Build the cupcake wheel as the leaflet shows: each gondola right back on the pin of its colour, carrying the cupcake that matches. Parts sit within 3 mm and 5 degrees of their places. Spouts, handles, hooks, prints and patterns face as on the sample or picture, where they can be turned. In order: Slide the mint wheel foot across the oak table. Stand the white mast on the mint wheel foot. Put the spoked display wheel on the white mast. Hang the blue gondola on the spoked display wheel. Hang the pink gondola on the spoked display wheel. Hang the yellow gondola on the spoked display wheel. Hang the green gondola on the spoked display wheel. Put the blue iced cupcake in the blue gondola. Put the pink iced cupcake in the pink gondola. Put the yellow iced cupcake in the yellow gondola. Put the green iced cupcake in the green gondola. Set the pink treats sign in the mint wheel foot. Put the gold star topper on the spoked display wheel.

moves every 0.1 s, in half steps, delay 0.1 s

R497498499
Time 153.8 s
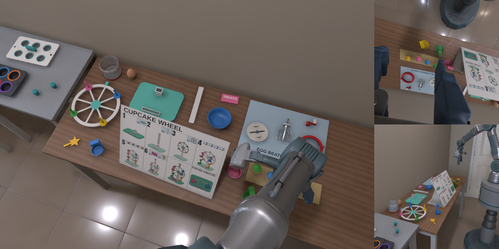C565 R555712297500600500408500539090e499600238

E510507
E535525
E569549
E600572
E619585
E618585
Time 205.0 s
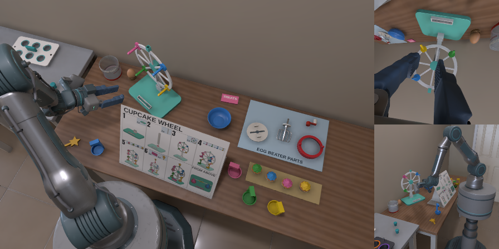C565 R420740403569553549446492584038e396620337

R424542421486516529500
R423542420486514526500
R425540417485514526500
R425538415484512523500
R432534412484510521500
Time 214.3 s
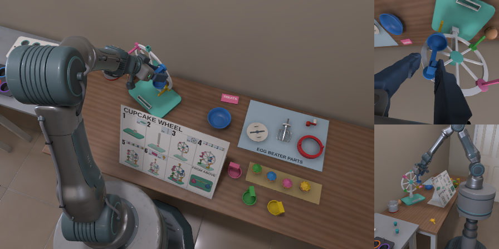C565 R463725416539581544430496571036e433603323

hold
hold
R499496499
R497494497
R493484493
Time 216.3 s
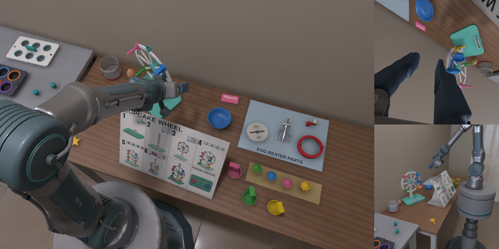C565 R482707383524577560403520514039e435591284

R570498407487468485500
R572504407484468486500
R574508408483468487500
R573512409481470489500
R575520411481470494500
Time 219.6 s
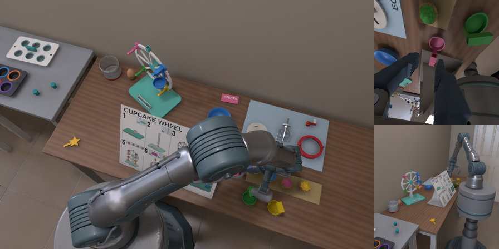C565 R541761327460590518460501408039e508631297

hold
R493504499499500498500
R489512500
R483526501497498499500
R479536502497498499500
R478540505
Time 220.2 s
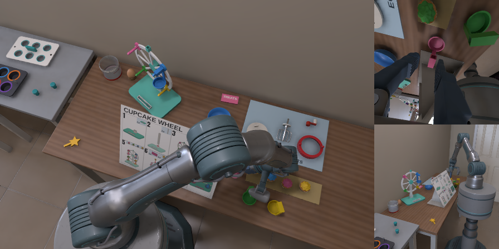C565 R539765327460590517461500408039e508632298

R481534506
R487522505
R493512505499500498461
R497504503
R496500502
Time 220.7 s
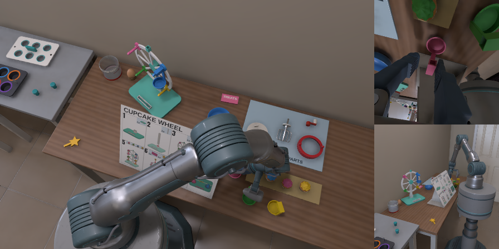C565 R536772329461591516461500408034e510636301

hold
hold
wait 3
R500490500502500499500
R501478502501502497500
R507458506502506495500
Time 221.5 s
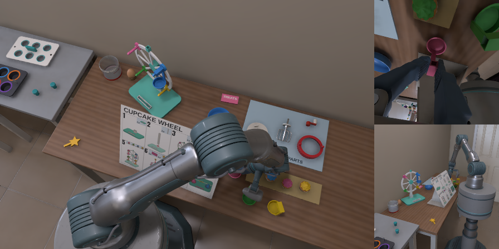C565 R536772329461591517461500408015e510636301

R512438514504510490500
R521416524509516485500
R522400529511522482500
R519392538512528480500
R511394544513532479500
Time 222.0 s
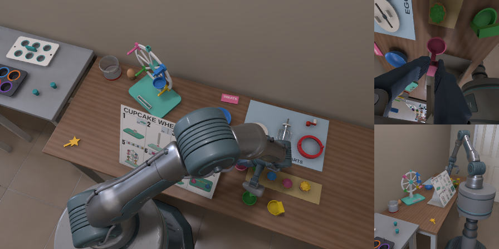C565 R540755334473593525452509413015e500623298

R502398551516532480500
R492402553517532482500
R481406555518534484500
R471410559519534488500
R460414560519534490500
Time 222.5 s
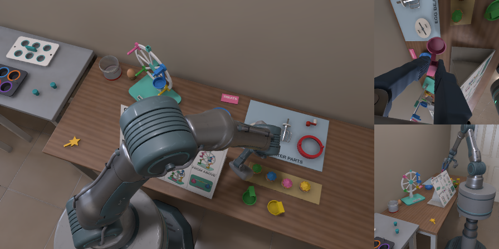C565 R541731346498591541432529432015e479606294

R451418563520534490500
R442424565522534493500
R434428566521532496500
R426434564522530500500
R421440565522528500500
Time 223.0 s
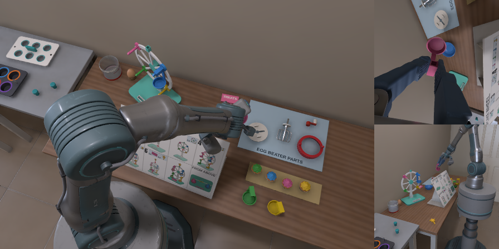C565 R528711363519582554418543462015e456596290

R415446561522526504500
R411450561521524506500
R407456560520522509500
R402462560518520510500
R400468557518520513500
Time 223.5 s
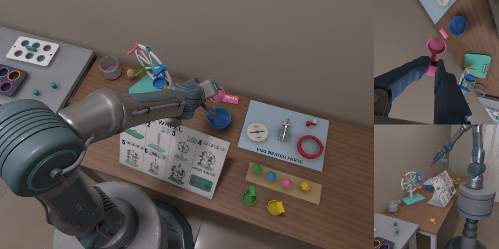C565 R507698379530573562411545490015e439592284

R399472555517518514500
R398476553515516517500
R396482551511516518500
R394488550510516520500
R394492548507518520500
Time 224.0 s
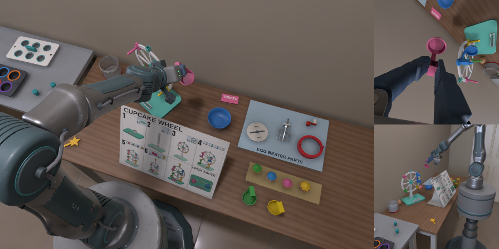C565 R482692393532568566406533511015e433591281

R391500547506518522500
R391506546503518522500
R394512544502518522500
R395520543499520523500
R398530543496524524500
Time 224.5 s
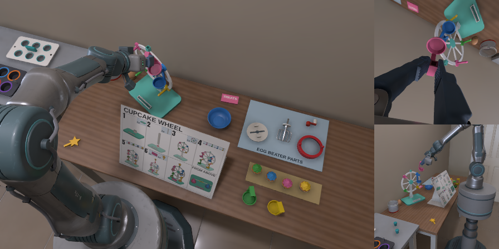C565 R455693405530572563405515529015e431592288

R400538544493526523500
R410548544491528521500
R419556544489530520500
R433568545487532518500
R447578545487532517500
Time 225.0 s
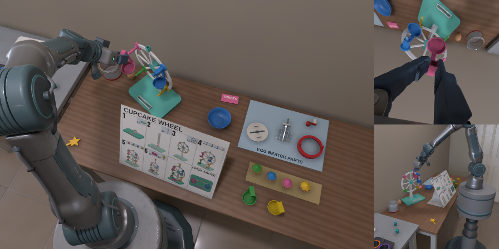C565 R431704417530581550414500551015e424597308

R467578541487528513500
R483570533490524510500
R494548521494518508500
R499530511497510503500
R501512504499504501500
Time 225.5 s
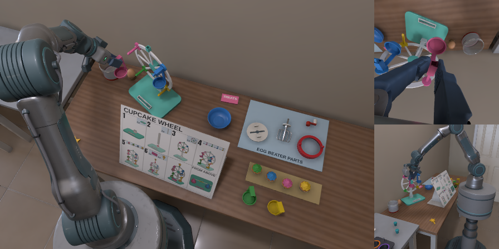C565 R422722427531589533428499570015e418609330

R501506501500502500500
hold
hold
hold
hold
hold
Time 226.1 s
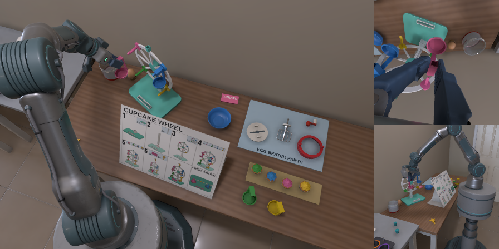C565 R423724428531589532430499571015e418610333

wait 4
R504496496
hold
hold
hold
R504498499
R507498501501500501500
R510498507503500503500
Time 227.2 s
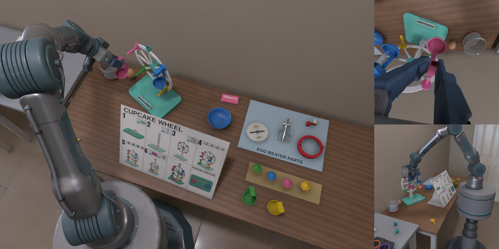C565 R423724428531589532430499571015e418610333

R514498511504500504500
R518498515
R524498518503500503500
R528496525
R534496528
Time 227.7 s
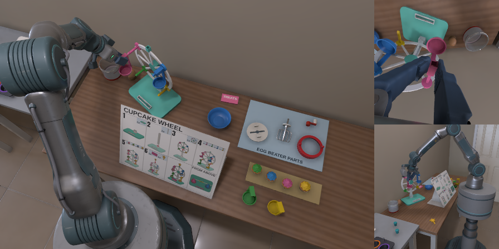C565 R427724433529589534430495571015e420611334

R537496531
R537496531
R531496525
R524496518
R513496510
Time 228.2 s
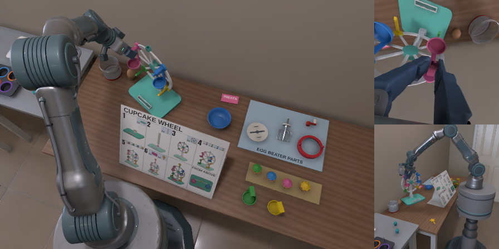C565 R436724440529589534430495571015e424614339

R507496504
R503498500
hold
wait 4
R500500497500500500521
hold
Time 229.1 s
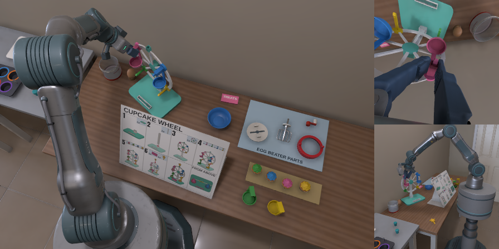C565 R437724442529589535430495571015e425615340

hold
R501496499
hold
hold
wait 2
R500496497
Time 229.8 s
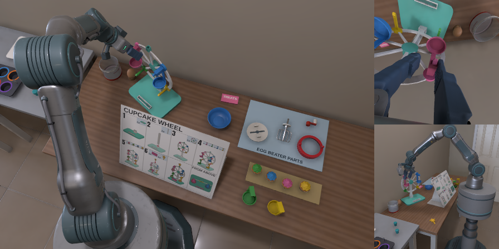C565 R437725442529589534430495571037e425616340

R499494496
R494484494
R491472489
R493456476500502500500
R497448460500504500500
R511444443499508499500
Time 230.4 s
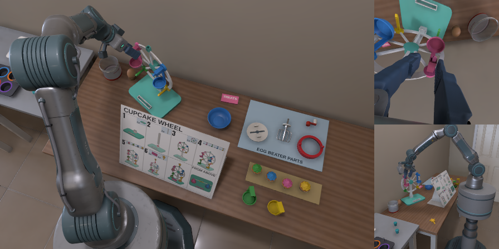C565 R435720440529589534430495572037e424613337

R527450429497514500500
R550462418497520500500
R567474413496524499500
R580486413494528498500
R586494420494532498500
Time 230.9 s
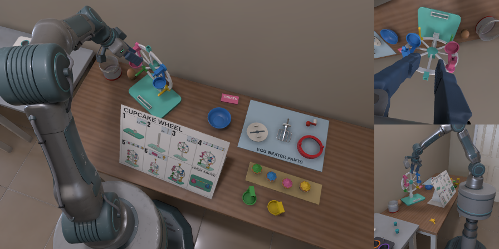C565 R444710423533590529440496580037e427603323

R592506425494536498500
R598512431493538496500
R601518435493540496500
R602520440493540495500
R601526442493540495500
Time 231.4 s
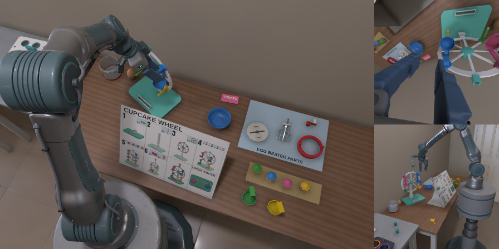C565 R467712405541590513467501594037e434601318

R601530443493538494500
R599532444493538494500
R598532444493538495500
R598534444494538494500
R596536444494538494500
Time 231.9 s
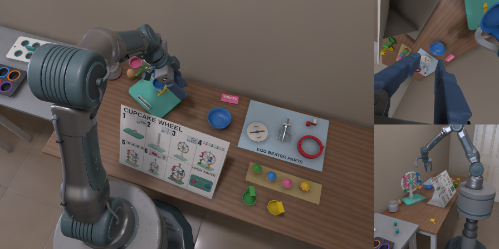C565 R492720391545589493500508600037e443605323

R594536441493538492500
R593536441495536493500
R589538438494536493500
R588538436494536493500
R585538434495536493500
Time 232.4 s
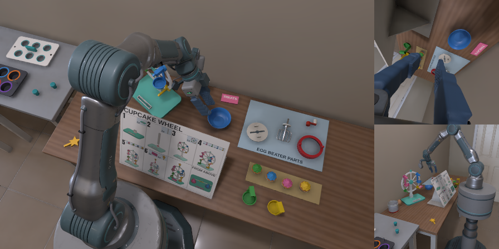C565 R516730377543586474533512594037e457612329

R584540432494534492500
R580540428496534491500
R577540425495534491500
R574538424494534492500
R571540421494534492500
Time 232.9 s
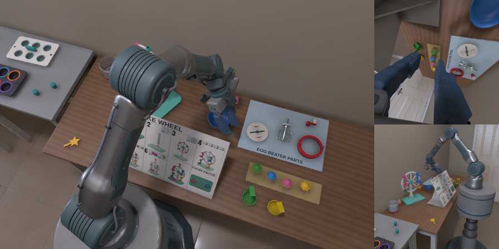C565 R538740359537583458561513578037e473621332

R569540420495534491500
R565540418496532490500
R561540415494532489500
R558540413493532489500
R557538410494532491500
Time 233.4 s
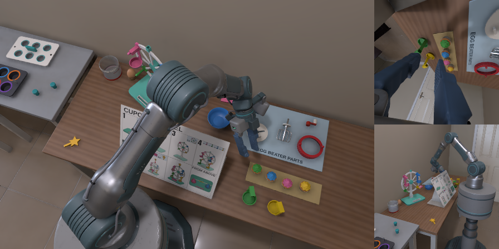C565 R556751339527578444582511556037e490633330

R554534406495532490500
R550532404495532488500
R547528405495530487500
R541522413496528488500
R536514423495524490500
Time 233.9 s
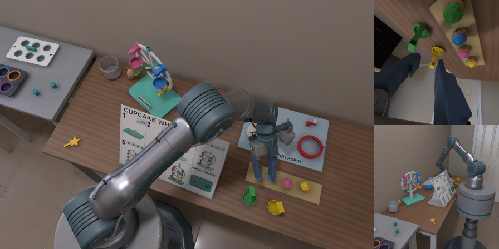C565 R570761316516574434595506530037e505644323

R523506446496516493500
R514502466499508496500
R505498485501504496500
R501498492
hold
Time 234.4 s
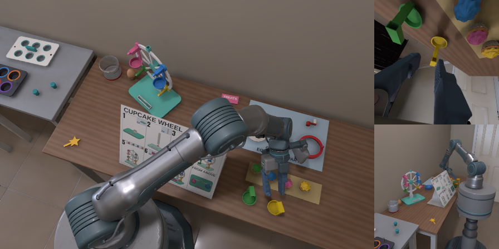C565 R576763303510572431599501516037e511649317

hold
hold
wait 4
R494496499
hold
hold
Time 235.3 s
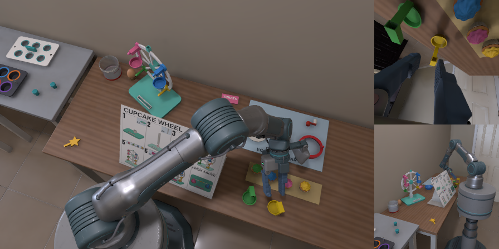C565 R576763303511572431599501516037e511648317

R496498499
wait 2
R501498494
R504500489498500498500
R510508479
R511516473
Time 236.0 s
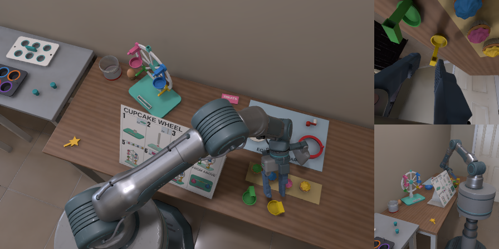C565 R576764302511571431599500516037e511649317

R510522465500500498500
R508526463
R503524468
R500520476
R496510485
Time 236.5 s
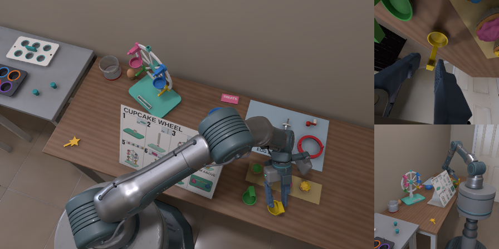C565 R579770294512571431599499516037e515652313

R495504491
R497500495
hold
hold
R498496500500498500464
R496496499
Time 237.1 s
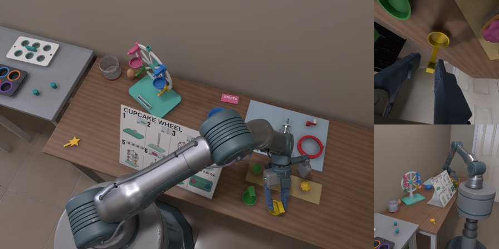C565 R579772292512571431599499516037e516653312

hold
hold
hold
hold
hold
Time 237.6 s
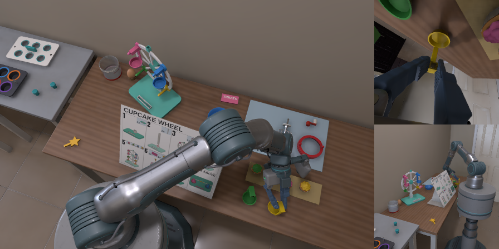C565 R579772292512571431599499517016e516653313

hold
R496490499
R496480497
R494458497500498500500
R493438495500496500500
R488416500500490500500
R485402505500486500500
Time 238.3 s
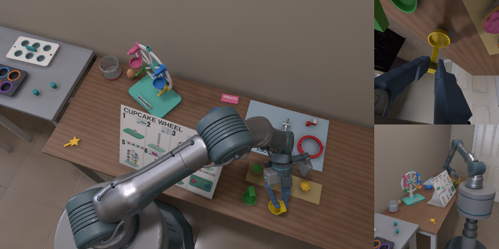C565 R578765292514571431598499519016e513647311

R479396522500482500500
R474400537500480500500
R468410553498478499500
R462420565498478499500
R457430576500478500500
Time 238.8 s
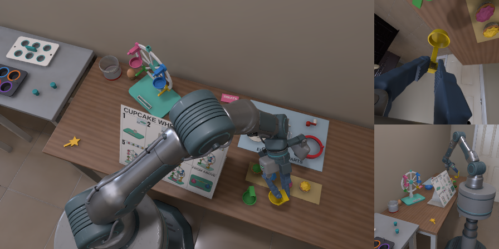C565 R573741299525571434594499535016e499627311

R453438580500476500500
R449446585500476500500
R446454587500476500500
R440460588499476502500
R436464585499476502500
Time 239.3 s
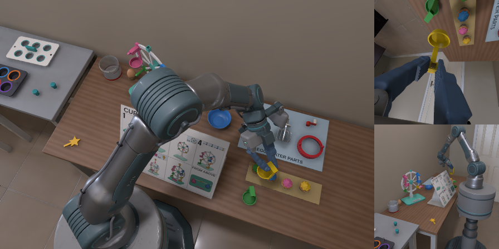C565 R561727320539571441584498554016e482616316

R433468585502476501500
R429472585502476501500
R428474583502476501500
R423478581500476500500
R422480578500476500500
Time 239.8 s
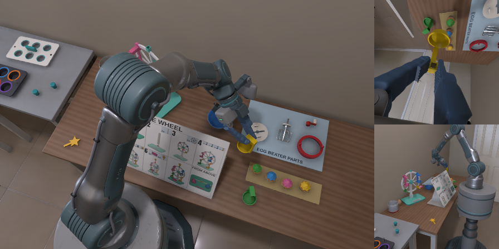C565 R544719342550571450571499570016e468610320

R417484576500476500500
R415484573501476502500
R414486571501474502500
R412488569500474500500
R409492565500474500500
